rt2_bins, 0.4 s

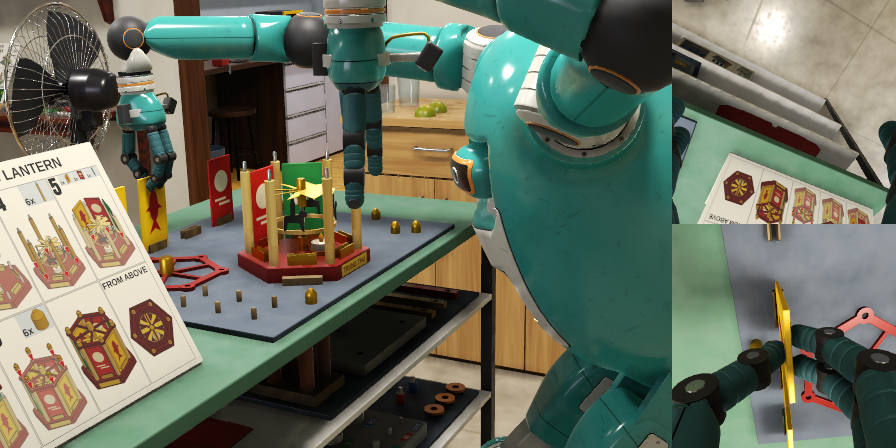R 662 -260 131, -5 3 -100, -86 51 6, 0, tips 0 -6 145, 12 10 147, -12 11 146. L 327 354 254, 0 1 -100, 11 99 1, 126, tips 0 75 145, 12 -74 147, -12 -74 147. Base. Camera 355 1257 445, 0 -97 -26, -100 1 -4

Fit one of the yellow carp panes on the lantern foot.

0 125 132 157 128 128 142 255 128 129 127 128 126 127 128 126 127 128 128 128 128 128 128 0 128 128 128 128 128 128 128 128 128 128 128 128
